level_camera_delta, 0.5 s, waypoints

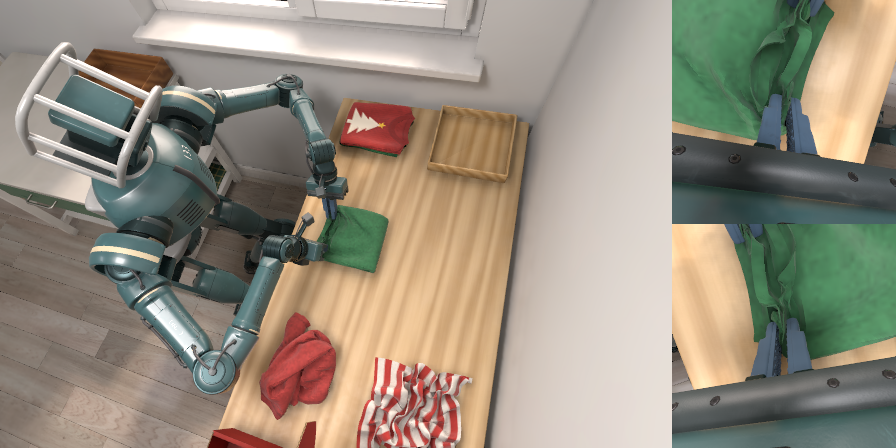R -190 1024 417, 35 87 35, 90 -21 -39, 8. L -162 1024 523, -1 89 -45, -96 12 26, 8. Base. Camera 1045, -13 89 43, 99 14 0

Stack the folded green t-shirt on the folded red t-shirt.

R503501498500500501498 L502501500501499500497 B500500500
